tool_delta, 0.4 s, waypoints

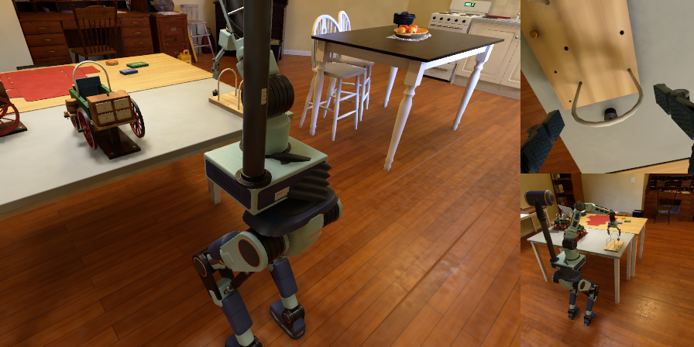R -126 372 1367, -16 97 18, -74 0 -68, 122. Base. Camera 1320, 2 54 84, 100 -3 0

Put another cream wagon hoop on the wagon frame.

R505500548500500500500 B500500500
